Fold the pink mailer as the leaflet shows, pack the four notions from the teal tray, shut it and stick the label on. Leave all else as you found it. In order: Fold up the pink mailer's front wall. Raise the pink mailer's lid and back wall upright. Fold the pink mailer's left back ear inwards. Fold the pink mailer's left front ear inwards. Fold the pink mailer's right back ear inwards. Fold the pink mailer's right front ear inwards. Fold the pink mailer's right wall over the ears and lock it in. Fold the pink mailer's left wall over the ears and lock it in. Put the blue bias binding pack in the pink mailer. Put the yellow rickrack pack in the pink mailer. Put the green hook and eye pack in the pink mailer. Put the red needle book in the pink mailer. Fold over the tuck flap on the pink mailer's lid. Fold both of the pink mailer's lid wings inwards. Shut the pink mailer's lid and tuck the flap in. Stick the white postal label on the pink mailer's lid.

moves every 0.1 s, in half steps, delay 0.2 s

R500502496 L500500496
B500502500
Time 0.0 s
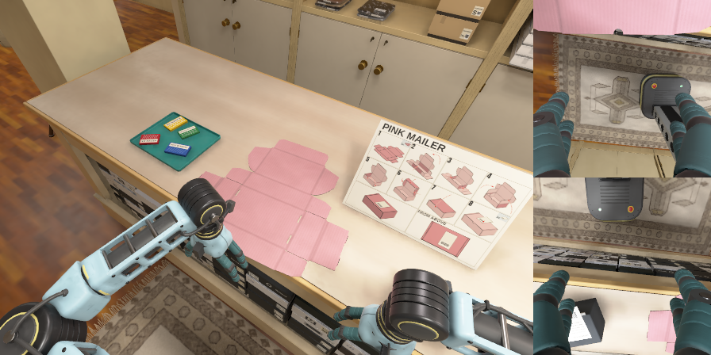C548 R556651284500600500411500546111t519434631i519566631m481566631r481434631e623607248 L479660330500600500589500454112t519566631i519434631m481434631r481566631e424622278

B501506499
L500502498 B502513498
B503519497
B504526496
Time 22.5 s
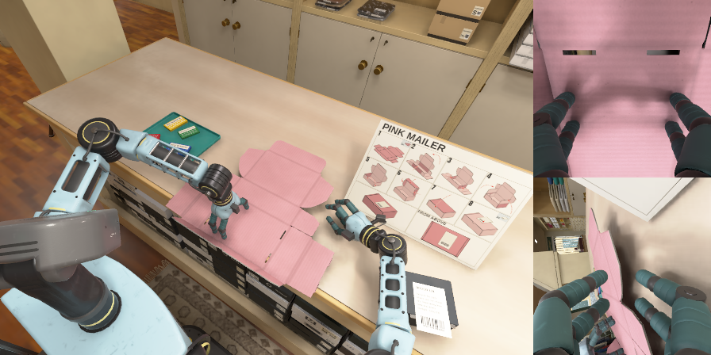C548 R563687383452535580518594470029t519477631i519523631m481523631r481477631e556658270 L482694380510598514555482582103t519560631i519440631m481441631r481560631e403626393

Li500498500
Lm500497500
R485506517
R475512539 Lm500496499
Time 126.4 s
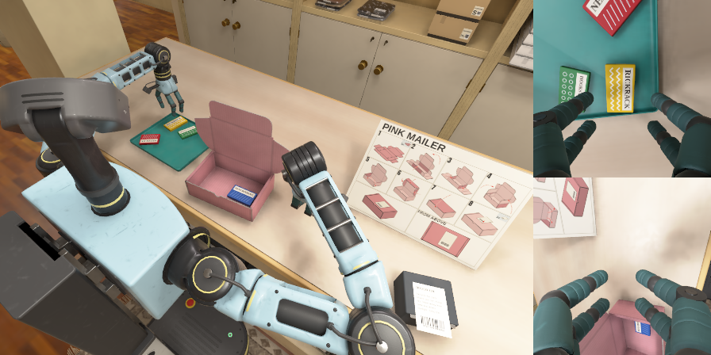C548 R538648367524591535449542425029t518477631i519523631m481523631r481477631e549623279 L413677503500600499427500568062t518539631i519461631m481461631r481539631e373629438

hold
L502502498
L502502498
hold
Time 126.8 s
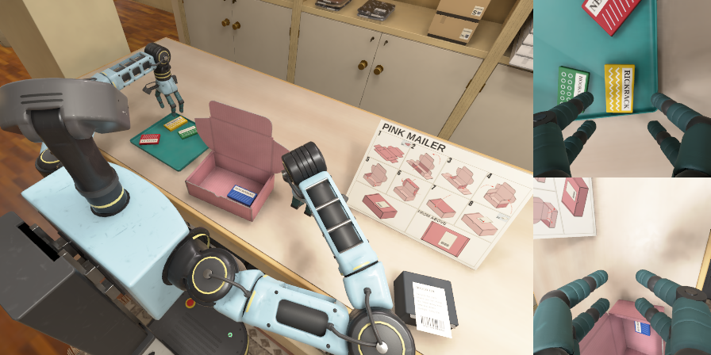C548 R538648367524591535449542425029t518477631i519523631m481523631r481477631e549623279 L413678504500600500427500568062t518539631i519461631m481461631r481539631e373629438

hold
L500528494
L502554492
L502566492500502498500
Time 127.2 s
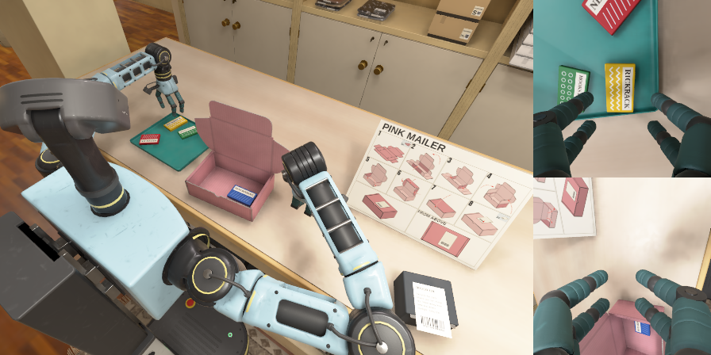C548 R538648367524591535449542425029t518477631i519523631m481523631r481477631e549623279 L413678504500600500427500568062t518539631i519461631m481461631r481539631e373629438

L502562492
L500552494
L500544496
L498534498
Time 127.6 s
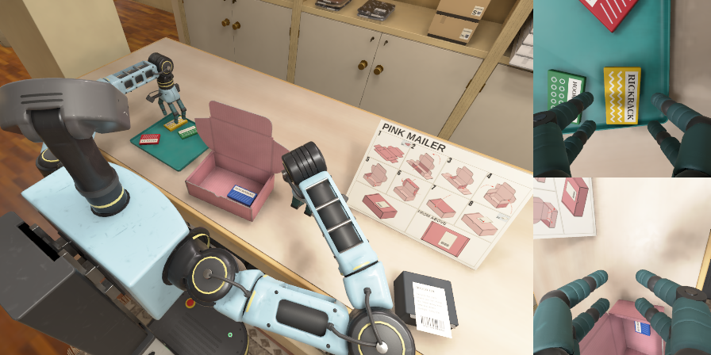C548 R538648367524591535449542425029t518477631i519523631m481523631r481477631e549623279 L414689503500600500427500568062t518539631i519461631m481461631r481539631e372633438

L500526498
L500518498
hold
hold
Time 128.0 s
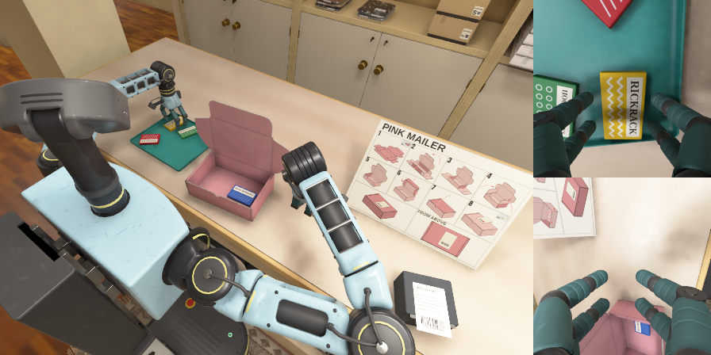C548 R538648367524591535449542425029t518477631i519523631m481523631r481477631e549623279 L414695502500600500427501568062t518539631i519461631m481461631r481539631e372635438

Lt500494500i500506500m500506500r500494500
Lt500498500i500502500m500502500r500498500
Lt500495499i500508499m500508499r500492499
Lt500491499i500515498m500515498r500485498
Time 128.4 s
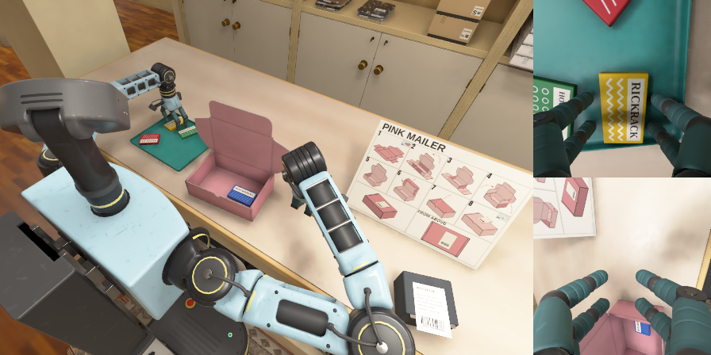C548 R538648367524591535449542425029t518477631i519523631m481523631r481477631e549623279 L414695502500600500427500568057t518536631i519463631m481463631r481537631e372635438

Lt500488499i500519497m500519497r500482497
Lt500489499i500516497m500516497r500484497
Li500514497
Lt500491498
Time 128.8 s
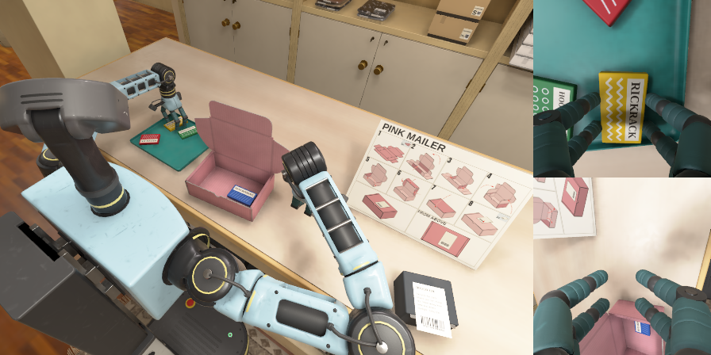C548 R538648367524591535449542425029t518477631i519523631m481523631r481477631e549623279 L414695502501600500427501568044t518531630i519470631m481470631r481530631e372635438

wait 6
L498500496
hold
hold
L498500498
hold
hold
L500472498
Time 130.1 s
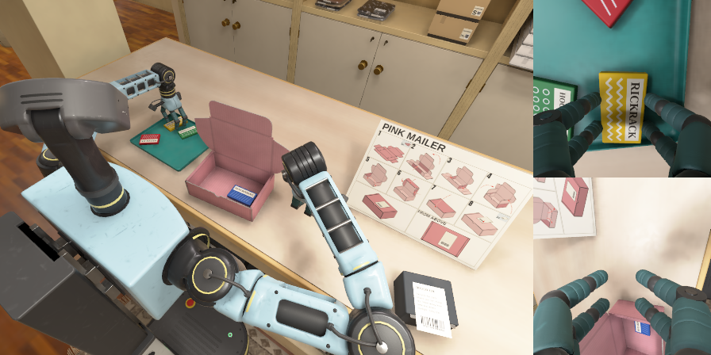C548 R538648367524591535449542425029t518477631i519523631m481523631r481477631e549623279 L414695502501600500427501569044t518531630i519470631m481470631r481530631e372635438

L500442494500502500500
L503406474502510500500
L506386448500520500500
L511394412500530502500
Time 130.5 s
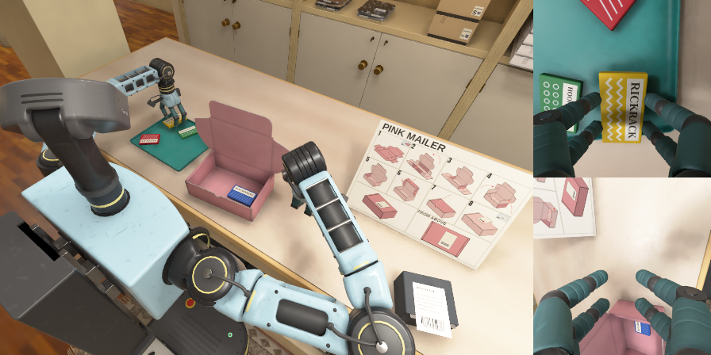C548 R538648367524591535449542425029t518477631i519523631m481523631r481477631e549623279 L414686501501600500428500570044t518531630i519470631m481470631r481530631e370632438

L516416383500536502500
L521452359498542502500
L524480345498546500500
L526498337496550500500e451496472
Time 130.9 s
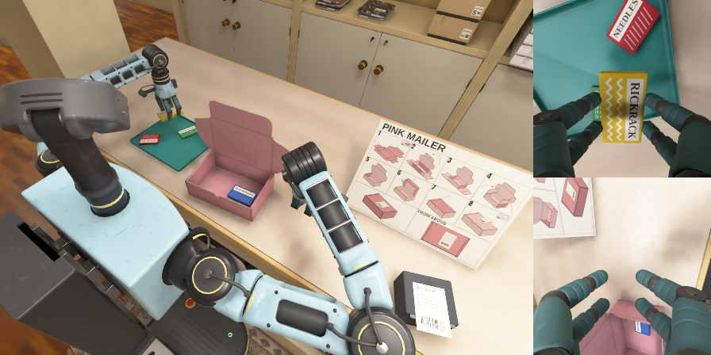C548 R538648366524591535449542425029t518477631i519523631m481523631r481477631e549623279 L417670483500600502444499583044t518531630i519470631m481470631r481530631e359628434

L528504337496552500500e461494477
L534504337496552500500
L540502339496552500500
L554502346496554500500
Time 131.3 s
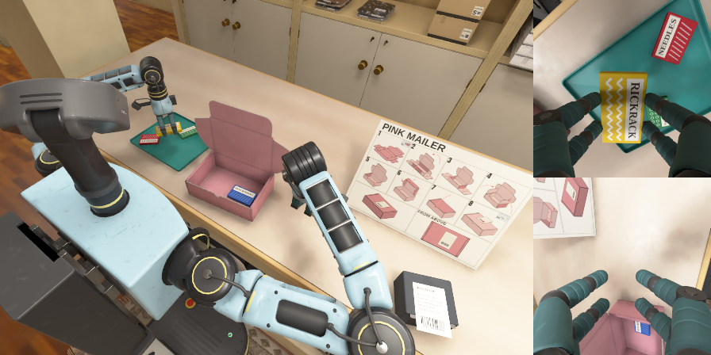C548 R538648366524591535449542425029t518477631i519523631m481523631r481477631e549623279 L422670455500600502472498596044t518531630i519470631m481470631r481530631e351628429

L567502356496554500500
L593504373496554502500
L614504392496552502500e630486553
L633504417496552500500
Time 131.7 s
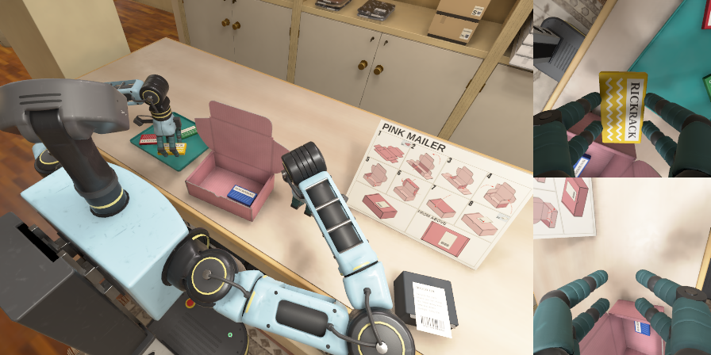C548 R538648366524591535449542425029t518477631i519523631m481523631r481477631e549623279 L434670430500600502504498600044t518531630i519470631m481470631r481530631e359627433

L640506439498550498500
L638514457498546498500
L623522468498540498500
L581520479498528498500
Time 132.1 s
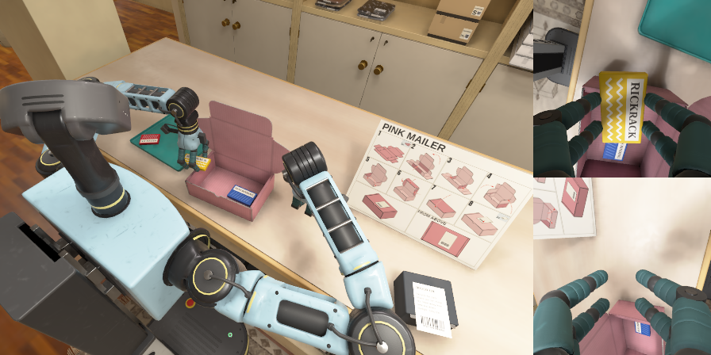C548 R539648366524591534449542425029t518477631i519523631m481523631r481477631e549624280 L458670418499600501534500594044t518531630i519470631m481470631r481530631e385626440

L538512489
hold
hold
hold
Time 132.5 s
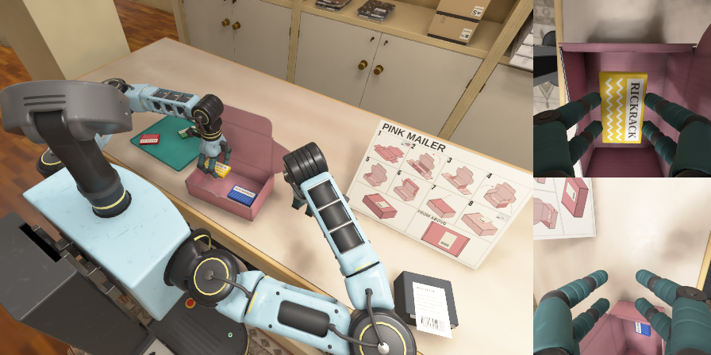C548 R539648366524591535449542425029t518477631i519523631m481523631r481477631e549624279 L468673416499600500545500589044t518531630i519470631m481470631r481530631e396627440

hold
hold
L498504500
hold
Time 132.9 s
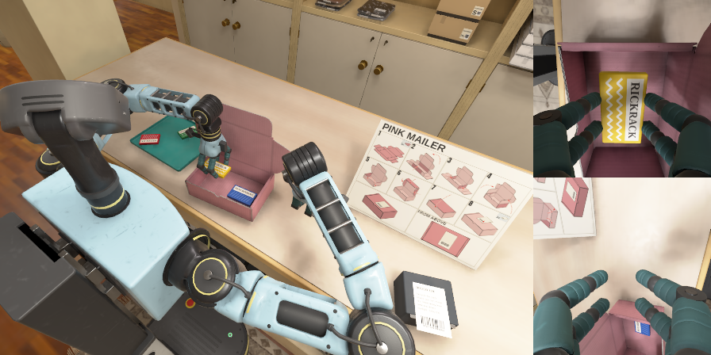C548 R539648366524591535449542425029t518477631i519523631m481523631r481477631e549624279 L468673416500600500545500589044t518531630i519470631m481470631r481530631e396627440

hold
L498502500
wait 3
L498538500
L498574500
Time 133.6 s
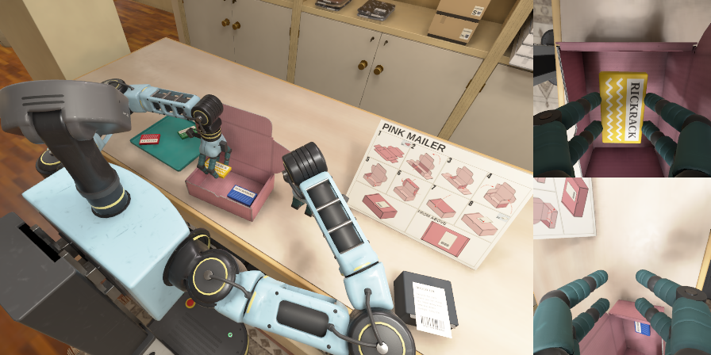C548 R539648366524591535449542425029t518477631i519523631m481523631r481477631e549624279 L469673416500600500545500589044t518531630i519470631m481470631r481530631e396627440

L496594498
L496586498
L496568498
L498552498
